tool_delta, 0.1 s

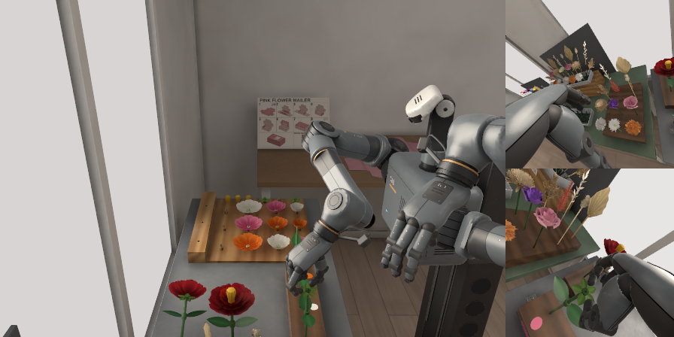R 121 687 793, -1 100 0, -90 0 -43, 11, tips 17 28 107, 26 68 109, 6 44 69, -13 41 61. L 274 438 598, 0 100 0, 80 1 60, 96, tips 17 13 122, 29 -106 123, 6 -107 125, -18 -107 121. Base. Camera 910, 0 42 91, 100 1 0

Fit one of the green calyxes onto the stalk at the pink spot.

R499497508500500500498t499502499i500498499m500500501r500500500 L500500500 B500500500
